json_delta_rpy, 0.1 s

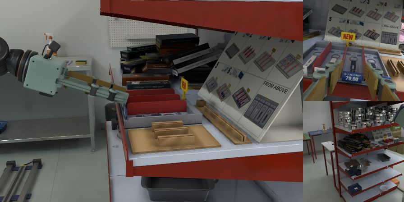R 792 -553 387, 94 -1 -34, -1 -100 0, 55. Base. Camera 745 -1328 599, 18 94 -29, 98 -18 0

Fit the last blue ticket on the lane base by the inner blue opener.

{"arm": {"position": {"x": -8.3, "y": 1.6, "z": 6.3}, "rotation": {"roll": -0.2, "pitch": 1.5, "yaw": 0.0}, "grip": 0.35}}
